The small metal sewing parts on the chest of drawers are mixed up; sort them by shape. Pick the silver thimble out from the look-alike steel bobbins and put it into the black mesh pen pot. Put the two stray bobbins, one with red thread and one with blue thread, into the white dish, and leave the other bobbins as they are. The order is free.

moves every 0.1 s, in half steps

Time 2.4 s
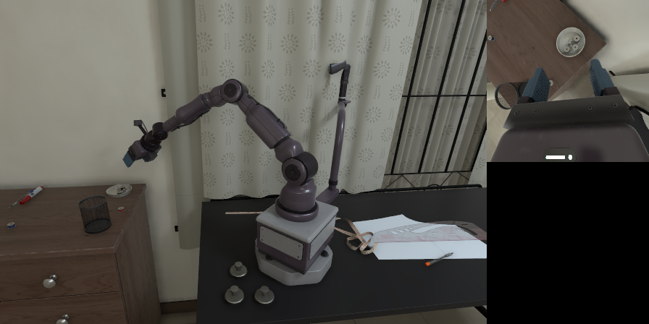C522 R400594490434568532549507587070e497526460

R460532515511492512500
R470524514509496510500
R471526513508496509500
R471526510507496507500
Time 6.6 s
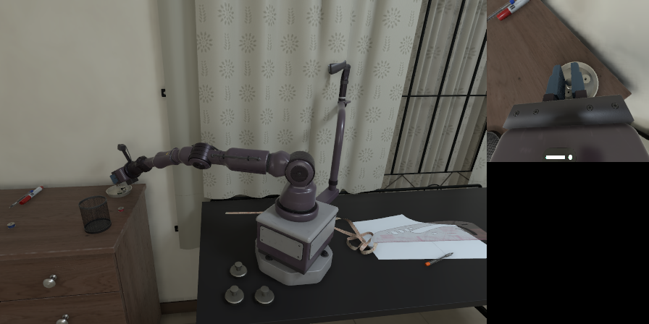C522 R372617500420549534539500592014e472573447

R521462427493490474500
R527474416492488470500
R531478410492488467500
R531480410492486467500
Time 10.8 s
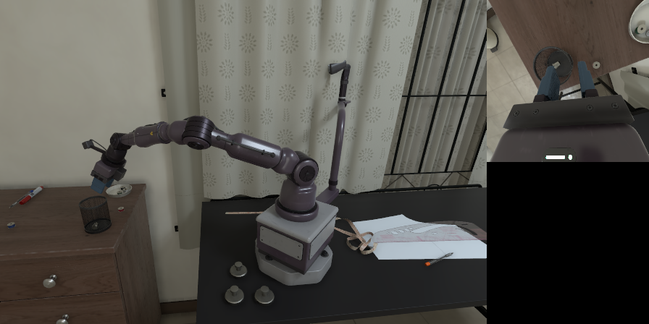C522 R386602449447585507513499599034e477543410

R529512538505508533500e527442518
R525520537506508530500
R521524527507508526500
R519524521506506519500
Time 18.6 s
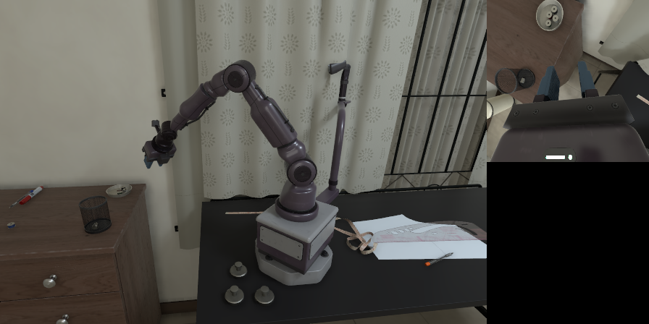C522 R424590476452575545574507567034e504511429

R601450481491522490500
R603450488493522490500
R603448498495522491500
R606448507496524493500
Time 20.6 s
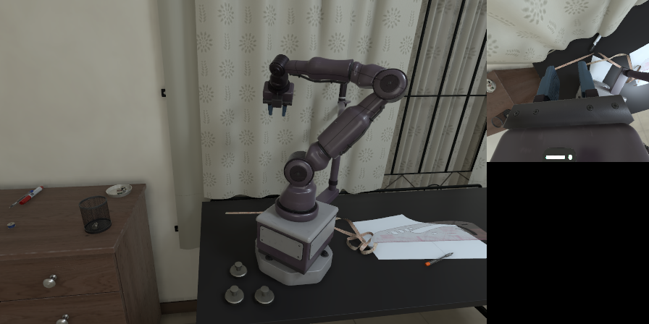C522 R536544486509580559598504480034e592517414

R612460499504530502500
R613462497506532503500
R615468493504532504500
R617472486503532503500e513534458
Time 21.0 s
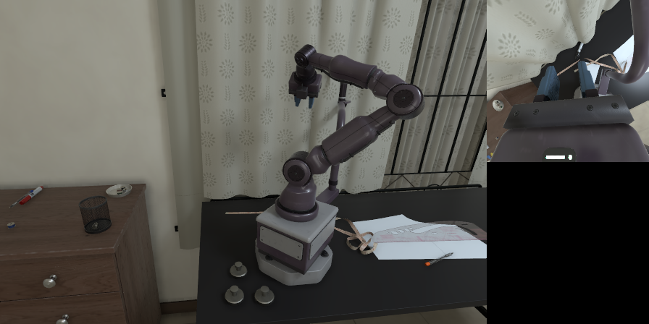C522 R560537485519579558591508459034e597525404

R617478483503532503500
R617486480503534503500
R617496478501534504500
R616510476497532506500
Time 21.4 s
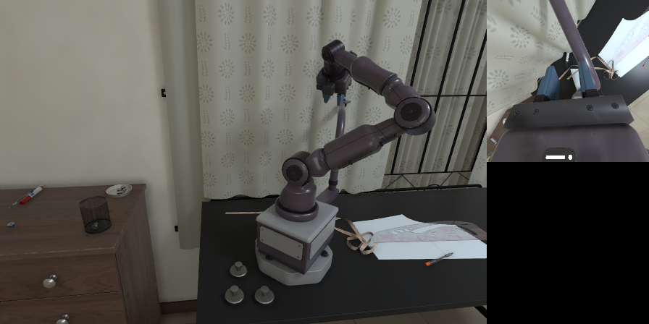C522 R584535482529579554579511440034e598532396

R610526476495532507500
R603544477494530508500e505530476
R595560476491528511500e509532481
R583576479488524514500e511530485
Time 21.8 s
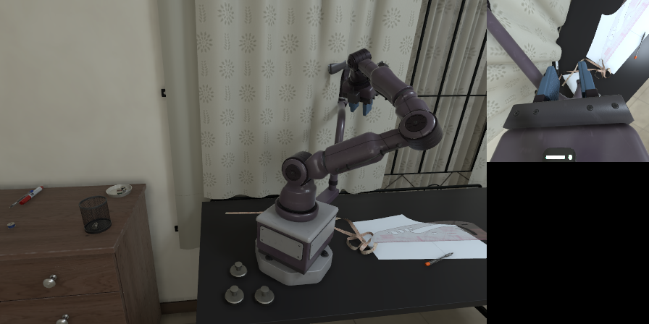C522 R605544477534584543564513425034e600538390

R573586480487522515500e509530486
R562592482487520515500e497514484
R553596481487518515540e492504485
R548600481487518515540e496506490
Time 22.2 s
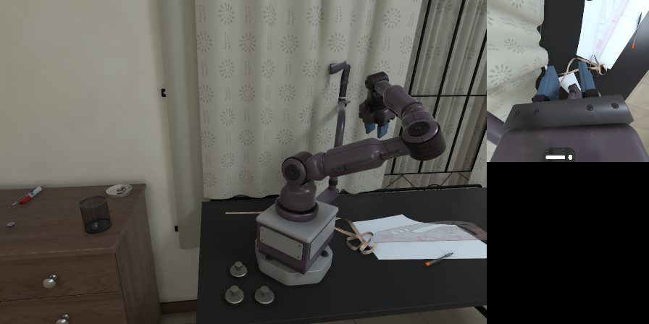C522 R619563473529591530551511415044e600542387

R542604481488518516540e496500496
R535604479488516516527e500504497
R531604475488516516500e507512499
R527604473489518515500e507506505
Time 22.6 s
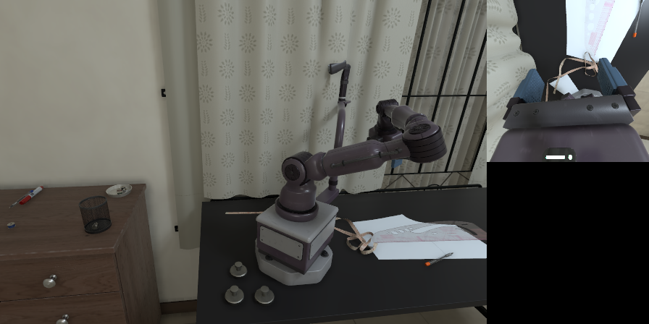C522 R626583469522596519541509409092e601544387

R526604472489518515500e508510506
R521604470488518514500e514516506
R519606467488518514500e514512512
R517606465489516512500e515510516
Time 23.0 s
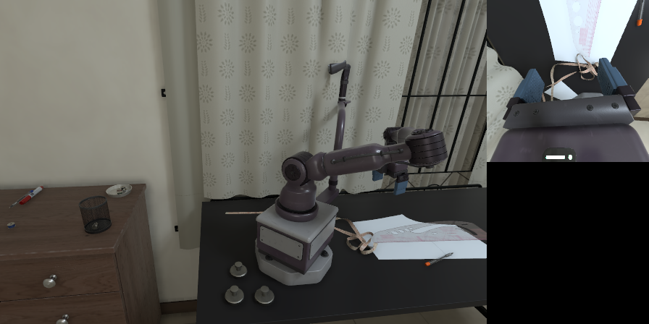C522 R631606463513599509527505404092e603546389

R514606468491516511500e517508522
R510602475491512511500e521516524
R505594485494506511500e524520530
R500576494498500510500e521524524
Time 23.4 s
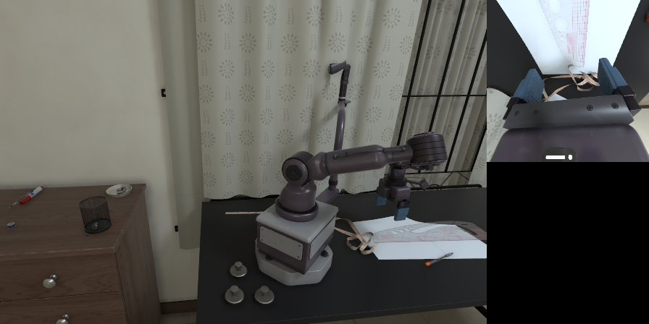C522 R634631457504600500517500401092e608549394

R499552499498500507500e515516519
R500528500498500504500e509506513
R499512501e504500507
hold
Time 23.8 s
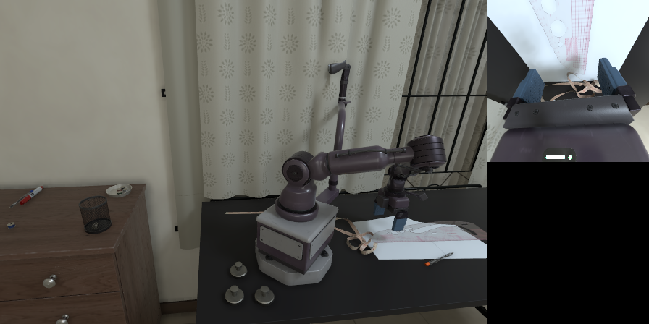C522 R634638457500600500517500402092e610552397

hold
hold
R504516496500500500493
R509534495
R512548495
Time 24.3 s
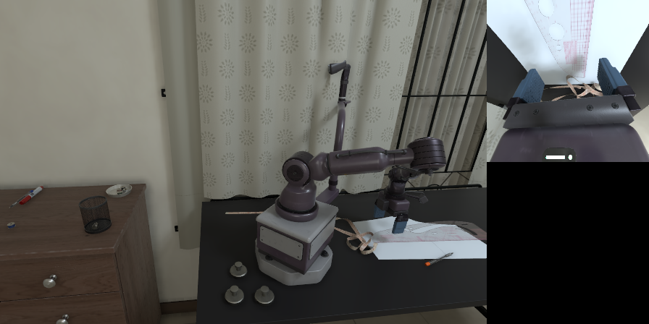C522 R635642456500600500517500402092e611554397

R513550494e511522512
R509540495e508510515
R504526496e506502513
R501518499e505504509
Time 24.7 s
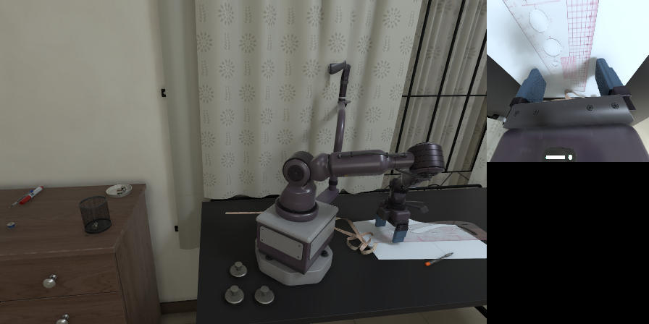C522 R637650455500600500517500402085e613557400

R500516500500498500500e504506504
R500516500
R500516500
hold
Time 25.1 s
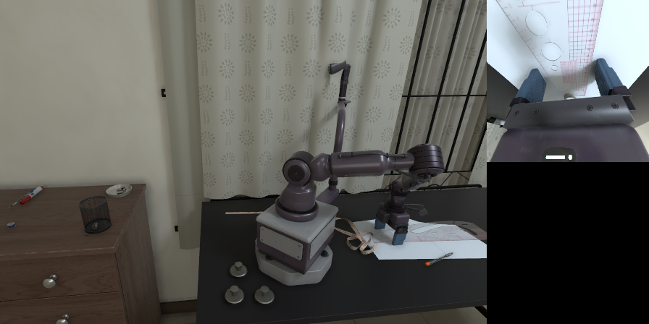C522 R637653455500600500519500402085e613558401

R499512499500500500490
R500512500500502500490
R500512500500502500490
R499512499500500500490
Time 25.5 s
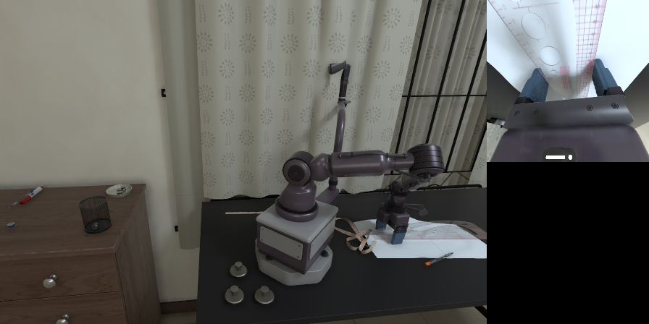C522 R637653456500600500518500402076e613558401

hold
hold
hold
hold
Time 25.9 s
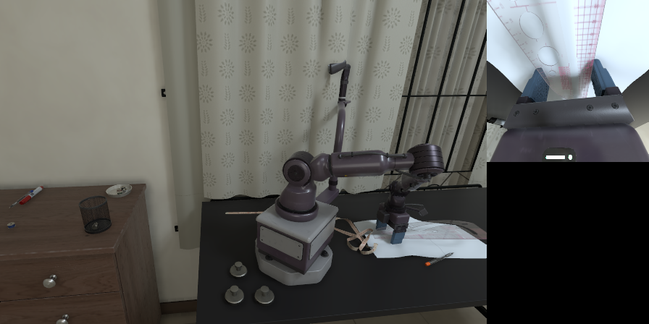C522 R637653456500600500518500402072e613558401

hold
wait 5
R499504499
R499496499
R500488497
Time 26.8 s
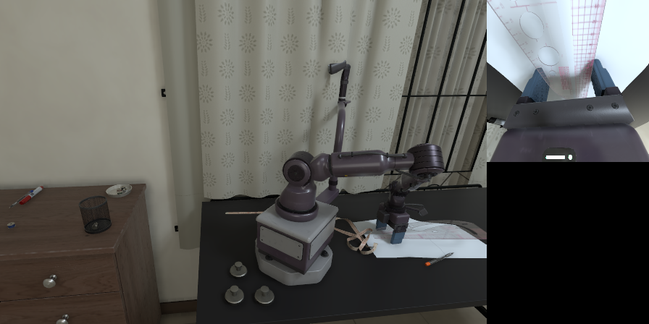C522 R637652455500600500518500402072e613558401

R501478499
R503468500500500497500
R501458501502500493500
R503454500501500489500
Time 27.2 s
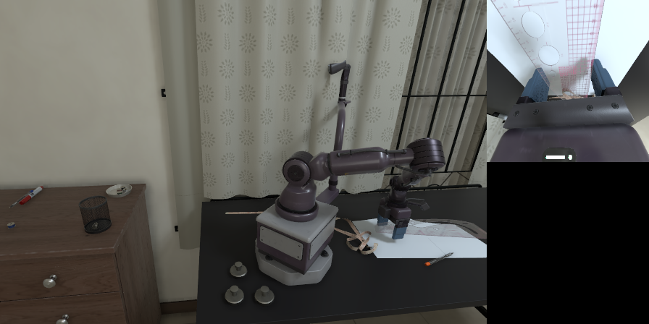C522 R637646455502600501518500402072e611553399

R506454500502500485500
R508456500504500480500
R511456501505500476500
R511458501504500472500
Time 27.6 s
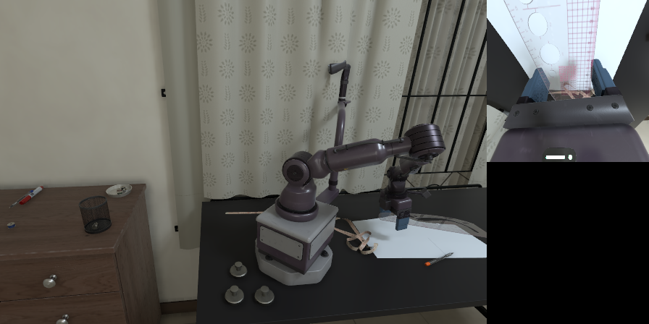C522 R639636455516599503518500402072e607544398

R511460501506500471500
R511464501506500471500
R511468501504500472500
R510470502504500472500
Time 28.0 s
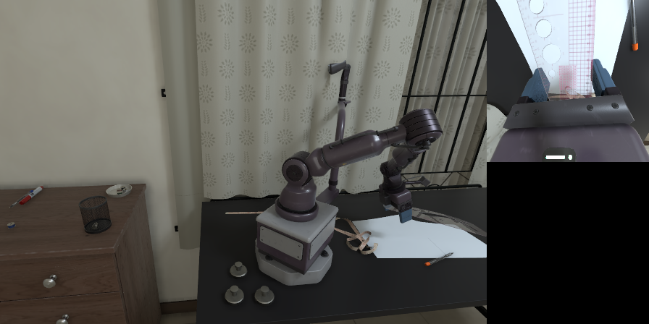C522 R641629455534594506518500402071e603536397

R508468500504500472500
R501456501506500473500
R493442501506500473500
R483432499504500475500
